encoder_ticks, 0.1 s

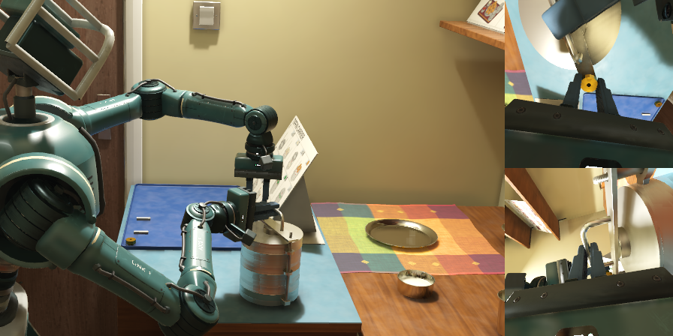R joints 50 5 -73 95 -26 -58 -17, 550 132 214, 91 40 -7, -7 -2 -100, 7. L joints 99 38 -99 82 98 -88 114, 536 214 195, 0 0 -100, -95 32 0, 24. Torso joints 375. Base. Camera 91 -1306 797, 26 92 -31, 97 -26 5
2616,2108,1214,3134,1750,1389,1852,7,3178,2480,927,2978,3158,1044,3348,24,375,0,0,2048

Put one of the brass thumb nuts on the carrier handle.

2617,2109,1213,3134,1756,1388,1849,0,3170,2481,936,2978,3152,1040,2998,0,374,0,0,2048
